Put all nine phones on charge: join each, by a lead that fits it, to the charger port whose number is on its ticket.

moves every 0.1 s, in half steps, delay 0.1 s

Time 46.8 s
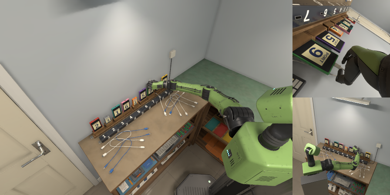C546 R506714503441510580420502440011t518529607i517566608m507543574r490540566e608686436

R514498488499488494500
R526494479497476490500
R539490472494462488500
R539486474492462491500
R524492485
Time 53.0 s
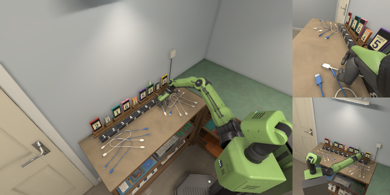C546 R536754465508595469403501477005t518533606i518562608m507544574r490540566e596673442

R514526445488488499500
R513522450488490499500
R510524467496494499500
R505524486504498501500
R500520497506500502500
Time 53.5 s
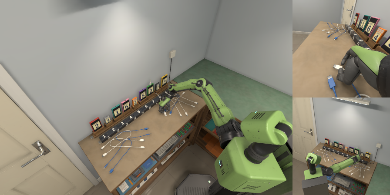C546 R538760454511592463405499469005t518533606i518562608m507544574r490540566e598674443

R497512498506502502500
R488506496506502502500
R480502493506502502500
R474500491509502502500
R474500491509502502500i499500500
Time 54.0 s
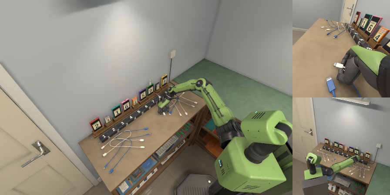C546 R535763453509594468404500471006t518532606i518562608m507544574r490540566e597674443

R474498491509502502500t499499500
R476498492508500503500
R486490495502500501500
R496482502496500499500
R494474521500500500500t500501500
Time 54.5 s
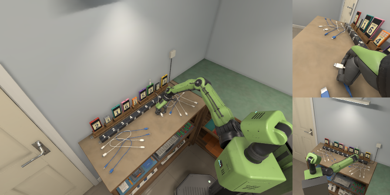C546 R530761452508595471404500471007t517531606i518562608m507544574r490540566e595672442

R487470540508502503500t501501500
R482468551515502504500
R484472551515502504500
R490482533510502503500
hold
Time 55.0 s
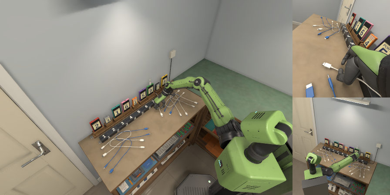C546 R527754462506598480404500472006t518532607i518562608m507544574r490540566e593670441

R499498502
hold
hold
R495480506502494501500
R492466511504490501500
R494490505507492500500
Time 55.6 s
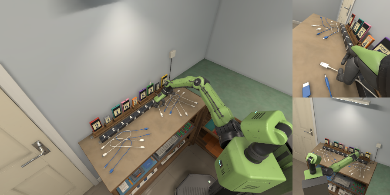C546 R526751464505598481404499470006t518532607i518562608m507544574r490540566e592669441

R500528493507498500500
R504534491
hold
R500502500502500501500
hold
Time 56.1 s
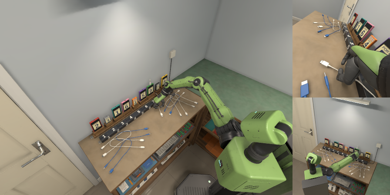C546 R526755464505599485405500469006t518532607i518562608m507544574r490540566e591669441

hold
hold
R508512479494498498500
R514522461488498496500
R514526461490498497500
R509524474
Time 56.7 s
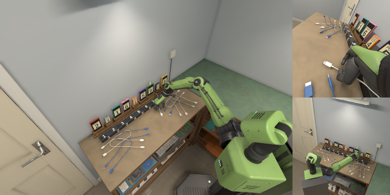C546 R528757460506598482405500468006t518532607i518562608m507544574r490540566e592670441

R505520484500500500500
R503518490502500501500
R501512496503500500500
R501508498503500500500
R500506500502500501500
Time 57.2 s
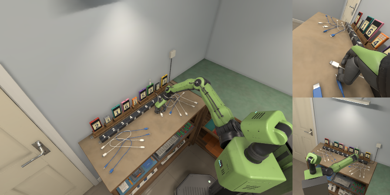C546 R529762456507598481405500468006t518532606i518562608m507544574r490540566e593671442

hold
hold
Rt500503500i501496500
Rt500504500i501495500
Rt500504500i501495500
